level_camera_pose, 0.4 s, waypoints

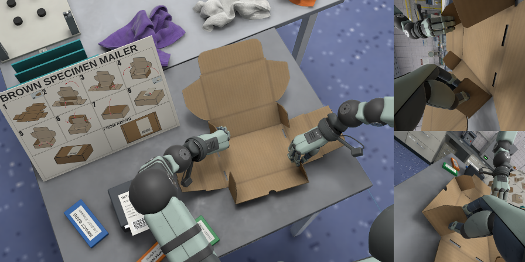R 261 1239 445, -11 97 -23, -97 -16 -20, 0, tips 13 35 104, 19 44 105, 5 46 105, -10 43 102. L 36 1230 514, 4 78 62, -98 15 -12, 0, tips 12 -34 104, 18 -44 105, 3 -44 104, -10 -43 103. Base. Camera 1287, -2 92 40, 100 2 0
R565810361489597477403484480000t500500500i500500500m500500500r500500500 L509808378504578562402515488000t500500500i500500500m500500500r500500500 B500500500

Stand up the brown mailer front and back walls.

R563814366488596477404483478000t504531481i497482490m499489495r501495497 L511810374500563578401513490000t504471484i498519490m501508496r501508496
